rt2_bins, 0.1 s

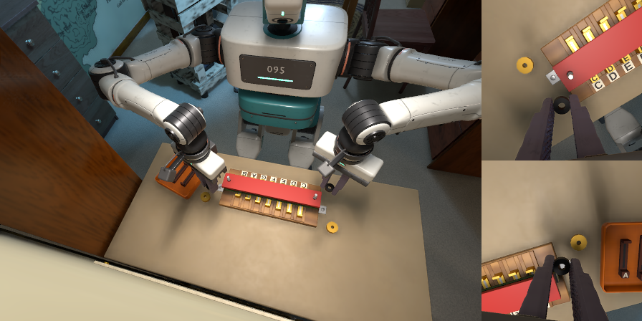R 452 -121 112, 0 0 -100, -44 -90 0, 22. L 388 195 115, -1 1 -100, -44 -90 0, 22. Base. Camera 704 79 715, -49 -19 -85, -25 97 -7

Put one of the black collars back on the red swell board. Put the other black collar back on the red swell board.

0 120 136 131 128 128 143 254 133 122 131 128 127 142 254 128 128 128
